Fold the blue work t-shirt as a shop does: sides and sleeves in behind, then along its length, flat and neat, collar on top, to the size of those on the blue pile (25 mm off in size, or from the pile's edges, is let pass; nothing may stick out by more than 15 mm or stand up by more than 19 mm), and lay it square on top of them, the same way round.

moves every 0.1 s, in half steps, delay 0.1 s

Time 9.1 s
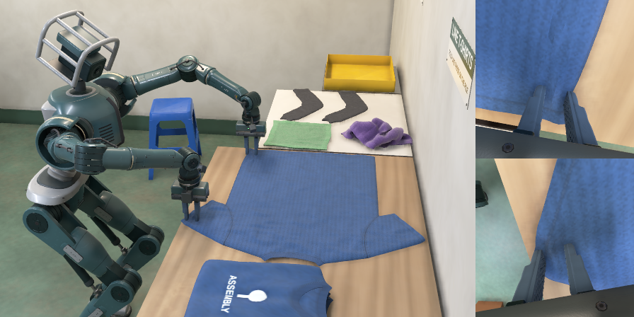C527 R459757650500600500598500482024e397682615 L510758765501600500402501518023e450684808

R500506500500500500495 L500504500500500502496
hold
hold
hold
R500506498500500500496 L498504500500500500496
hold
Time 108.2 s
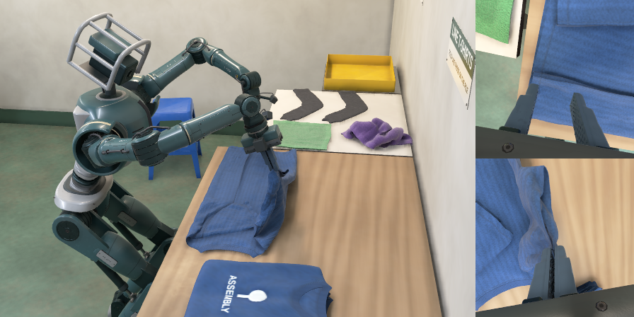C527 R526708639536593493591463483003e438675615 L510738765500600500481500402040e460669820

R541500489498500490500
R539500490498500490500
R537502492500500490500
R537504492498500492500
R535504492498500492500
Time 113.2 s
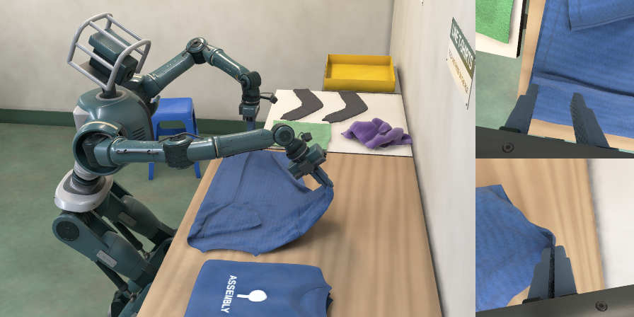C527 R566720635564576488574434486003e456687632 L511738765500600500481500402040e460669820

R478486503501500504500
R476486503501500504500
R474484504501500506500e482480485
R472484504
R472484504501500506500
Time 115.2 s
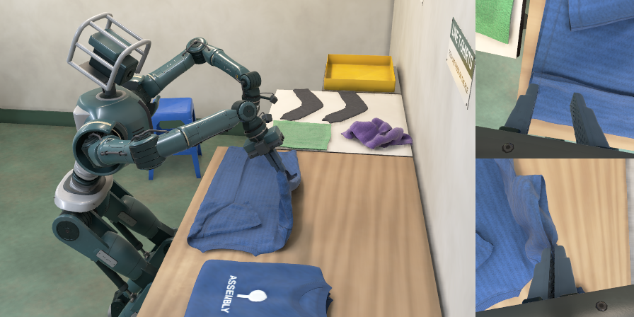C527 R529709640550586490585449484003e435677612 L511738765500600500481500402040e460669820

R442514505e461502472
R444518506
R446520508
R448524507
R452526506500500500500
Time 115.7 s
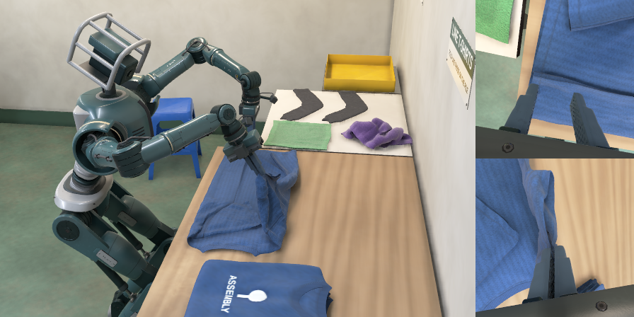C527 R514713641550586490585449484003e425679604 L510738765500600500481500402040e460669820

R454528506
R456532505500500500500
R460532505
R462534504500500498500
R464534504
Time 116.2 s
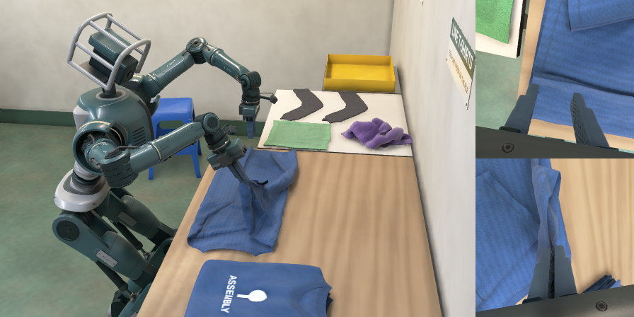C527 R502721643550586490584449484003e418683599 L510738765500600500481500402040e460669820

R466534505
R468534505
R470536504
R472536504
R476534503500500498500
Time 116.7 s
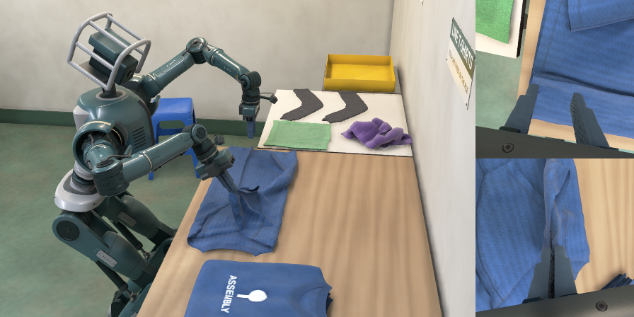C527 R494730644551585490584448484003e412688596 L510738765500600500481500402040e460669820

R478532503e485508495
R480532504
R482530504
R484530503500500500500
R486528503
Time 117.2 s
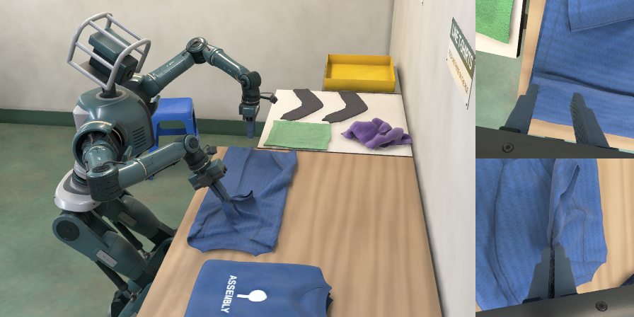C527 R488738645552585490583447484003e409691594 L511738765500600500481500402040e460669820

R486528503500500498500
R488526501
R490524500
R492522502
hold
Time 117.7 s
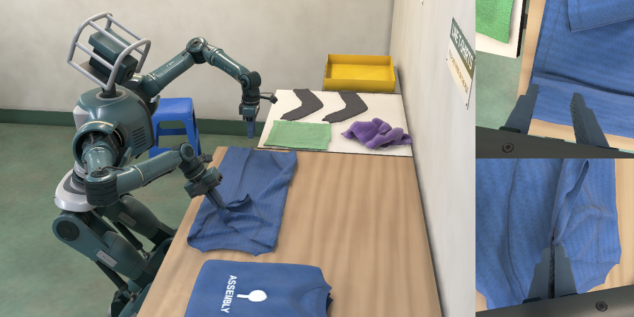C527 R485745645553584490583446484003e407694594 L510738765500600500481500402040e460669820

R498504500
hold
R500500500
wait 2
L505500497500508500500
L511500494500516500500
L514500491500520500500
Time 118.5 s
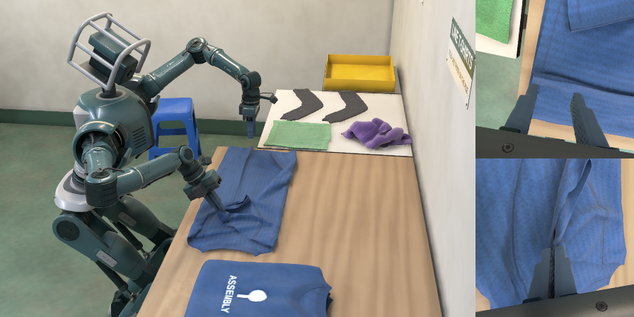C527 R484747646553584490583446484003e407694593 L511738765500600500479500402040e460669819

L516500490500524500497
L516502490500528500500
L518502490500530500500
L520504487500532500500
L520504487500534498500
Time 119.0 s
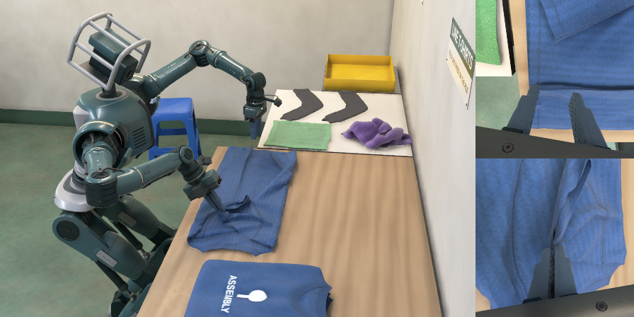C527 R484747646553584490583446484003e407694593 L515738762500600500458500409037e463671816

L522506487500536498500
L522506487500536500497
L521508485500538500500
L521508485500538500500
L522510487500538500500
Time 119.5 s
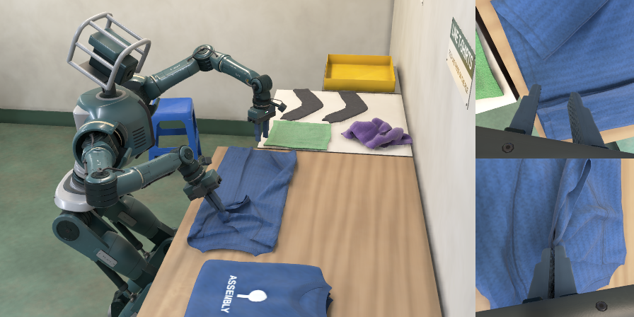C527 R484747646553584490583446484003e407694593 L520740759500600500431500428034e467674811

L522510487500538498500e510508479
L520510487500538498500
L520510487500536498500
L518516490500530500497
L516522490500526500500
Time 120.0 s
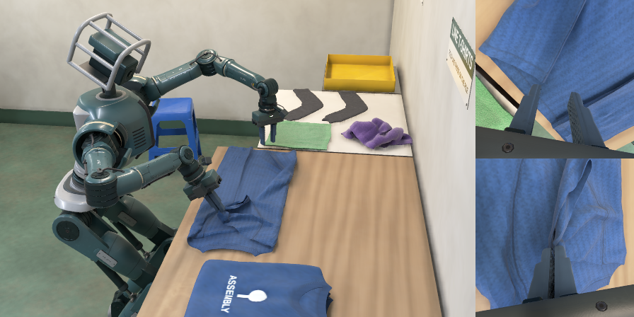C527 R484747646553584490583446484003e407695593 L526742755500600500411500455034e470678806

L514526491500522500500
L512528491500520500500
L511528494500516500500
L509526494500514500500
L505516497
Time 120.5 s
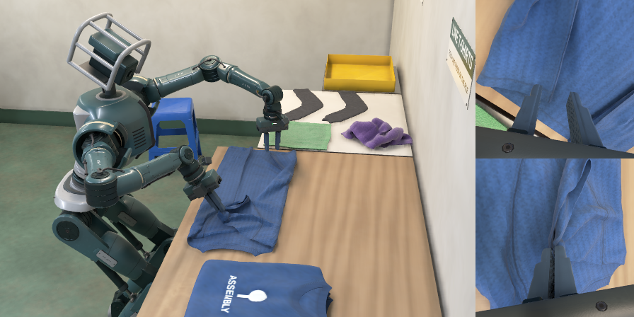C527 R484747646553584490583446484003e407695593 L529749753500600500404500474031e473682802

hold
hold
hold
L500506500
L500512500
L500518502
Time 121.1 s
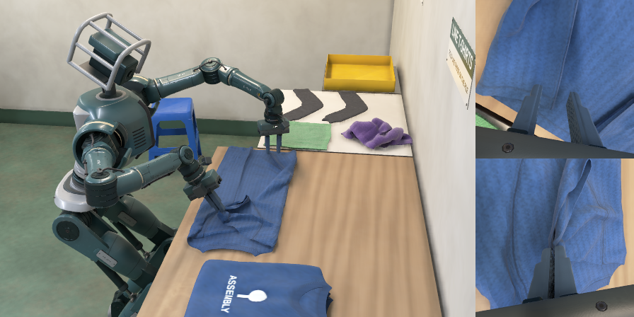C527 R484747646553584490583446484003e407695593 L530751753500600500403500477031e473684801

L500518502
L498518502
L498516502
L500510502
L500504500
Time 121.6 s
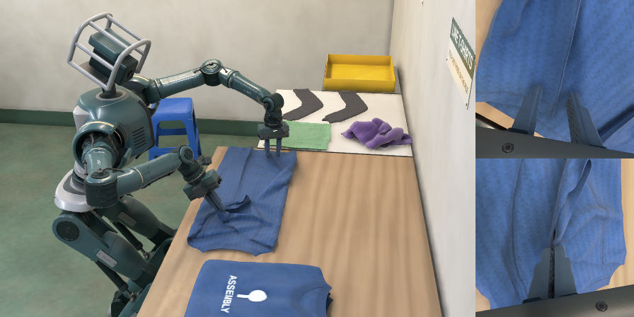C527 R484747646553584490583446484003e407695593 L530756753500600500403500477031e474686801

hold
L500500500500500500493
hold
hold
hold
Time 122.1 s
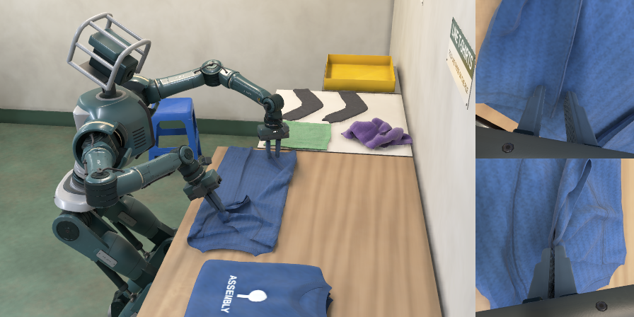C527 R484747646553584490583446484003e407695593 L530756753500600500403500477024e474686801

L500500500500500500494
hold
L500500500500500498494
hold
L500500500500500500500
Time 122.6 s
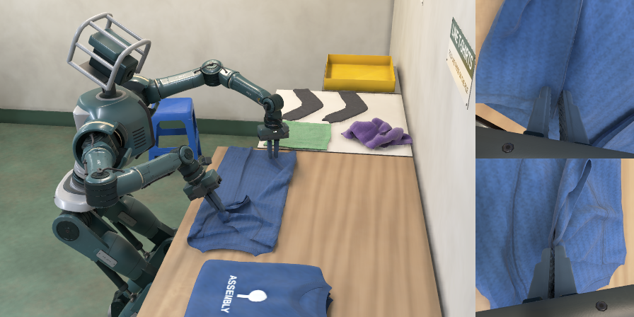C527 R484747646553584490583446484003e407695593 L530756753501600500403501477012e474686802

hold
L500500498500500500496
L500500500500500500500
hold
L500500500
hold
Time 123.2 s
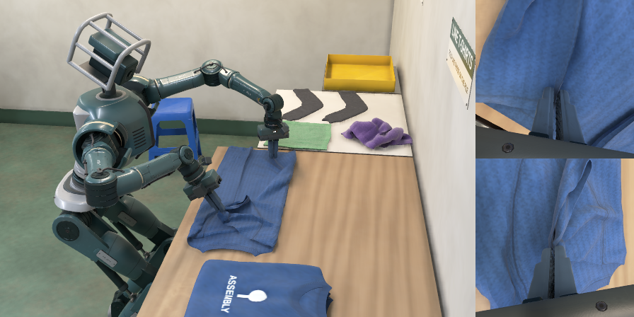C527 R484747646553584490583446484003e407695593 L530756753500600500403500477005e474686802

L500500500500500500495
hold
hold
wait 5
L500492500500502498500
L500484500499504496500
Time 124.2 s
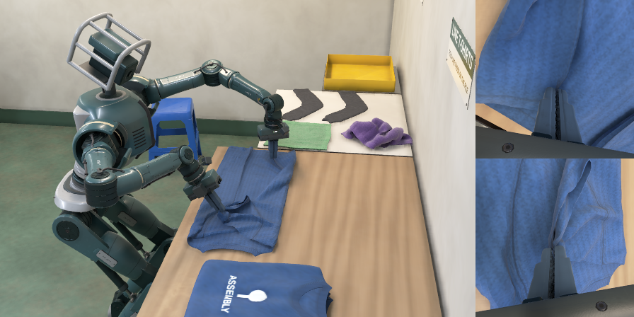C527 R484747646553584490583446484003e407695593 L530756753500600500403500477002e474686802

L502480502499508494500
L503480503498508492500
L503480505498508490500
L503480505500510490500
L504484507500514490500
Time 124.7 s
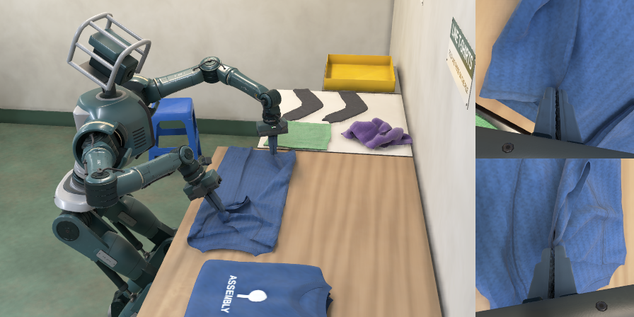C527 R484747646553584490583446484003e407695593 L531752754506600499402506482002e472683805

L504486509500514490500
L505488511500512490500
L504492509500512490500
L505494511500510492500
L504496509499508494500
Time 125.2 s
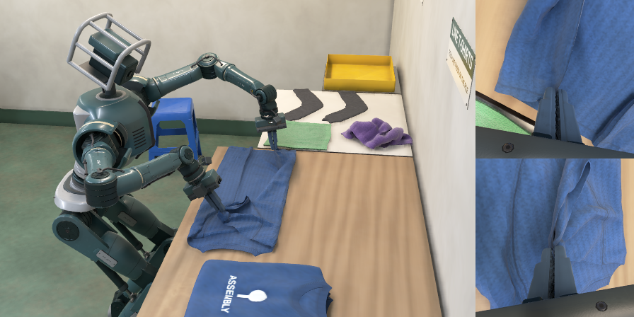C527 R484747646553584490583446484003e407695593 L532748756515599498401514494002e470681810

hold
L500500502500502498500
Le500494498
hold
hold
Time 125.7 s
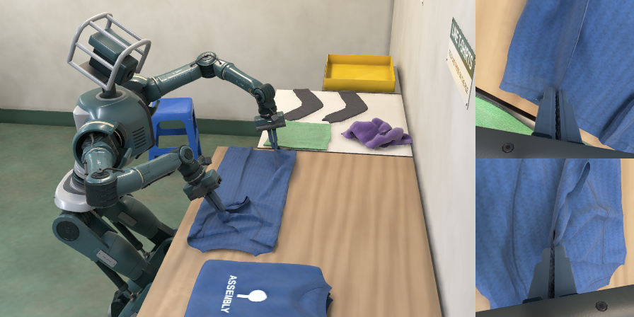C527 R484747646553584490583446484003e407695593 L532748758517598497402517498002e469681812

hold
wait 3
L502498502500502498500
L503496505501506494500
L506496509500508492500
L506496509500508490500
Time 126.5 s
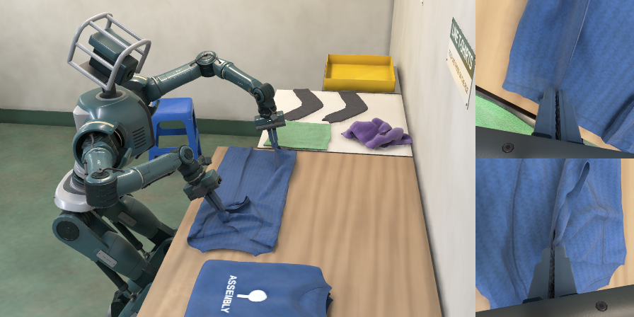C527 R484747646553584490583446484003e407695593 L533747758520598496402520500002e469680812

L506496511499508488500
L507496513501510487500
L505498511501510487500
L503500512501510485500
L503500512500510484500
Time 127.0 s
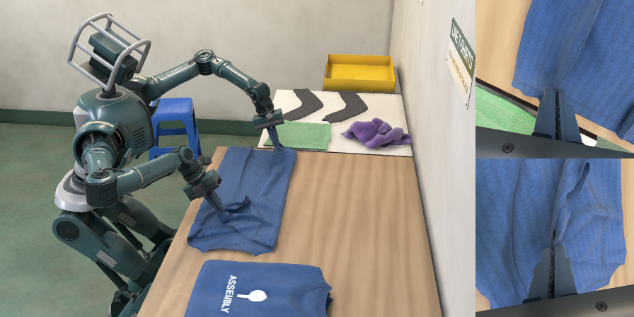C527 R484747646553584490583446484003e407695593 L534747761530595495405530508002e466680817

L503502512501508485500
L503506512499508488500
L502508510499506488500
L502506508500506490500
L501504506500504492500
